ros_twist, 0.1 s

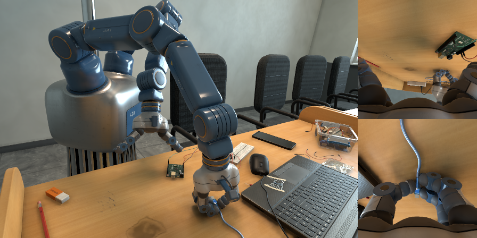R 573 -419 15, 13 6 -99, -90 -41 -15, 4, tips 0 -13 108, 15 11 110, -16 15 110. L 365 -323 72, 16 -46 -87, 82 55 -14, 115, tips 0 92 100, 15 -91 103, -15 -91 103. Camera 556 -853 386, -19 92 -35, 97 22 6

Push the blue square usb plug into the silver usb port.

right_twist: {linear: {x: 0.000, y: 0.000, z: 0.000}, angular: {x: 0.00, y: 0.00, z: 0.00}}
right_gripper: {position: 0.000}
right_thumb: {thumb_x: 0.000, thumb_y: 0.000, thumb_z: 0.000}
right_index: {index_x: 0.000, index_y: -0.009, index_z: -0.016}
right_middle: {middle_x: 0.000, middle_y: -0.007, middle_z: -0.014}
left_twist: {linear: {x: 0.000, y: 0.000, z: 0.000}, angular: {x: 0.00, y: 0.00, z: 0.00}}
left_gripper: {position: 0.115}
left_thumb: {thumb_x: 0.000, thumb_y: 0.000, thumb_z: 0.000}
left_index: {index_x: 0.000, index_y: 0.000, index_z: 0.000}
left_middle: {middle_x: 0.000, middle_y: 0.000, middle_z: 0.000}
